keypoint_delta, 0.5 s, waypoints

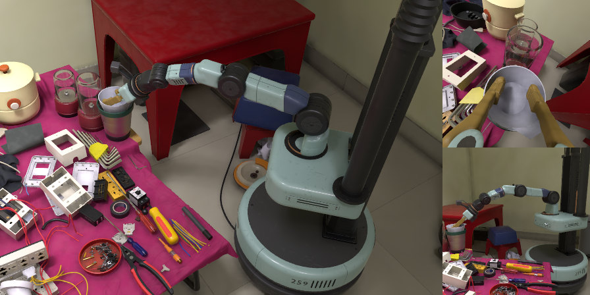R -246 939 1177, -64 67 37, 50 1 86, 42. Camera 1391, 5 69 72, 100 -8 0

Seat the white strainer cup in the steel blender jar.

R500516500498501496502501504
